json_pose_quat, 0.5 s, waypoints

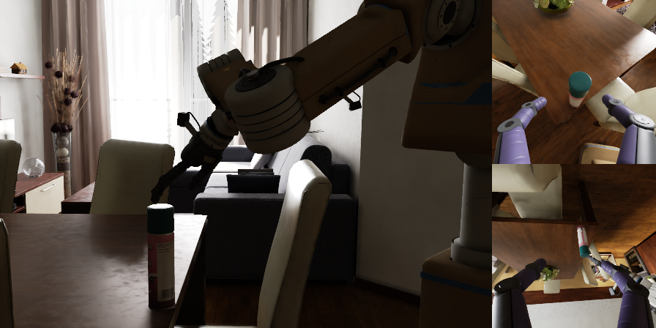R 388 121 1147, 37 53 -76, -75 66 9, 87, tips 0 -52 146, 0 52 147. L 455 402 1029, 67 6 -74, 17 -98 7, 88, tips 0 53 146, 0 -52 146. Camera -361 1024 1224, 70 -70 -14, -71 -71 1
{"right": {"position": [0.388, 0.121, 1.147], "rotation": [0.295, -0.375, 0.861, 0.179], "gripper": 0.087, "thumb": [0.000, -0.052, 0.146], "index": [0.000, 0.052, 0.147]}, "left": {"position": [0.455, 0.402, 1.029], "rotation": [0.003, 0.927, 0.093, 0.363], "gripper": 0.088, "thumb": [0.000, 0.053, 0.146], "index": [0.000, -0.052, 0.146]}}

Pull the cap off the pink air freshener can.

{"right": {"position": [0.396, 0.129, 1.147], "rotation": [0.321, -0.405, 0.834, 0.195]}, "left": {"position": [0.490, 0.389, 1.015], "rotation": [-0.039, 0.932, 0.099, 0.347], "thumb": [0.000, 0.054, 0.147]}}
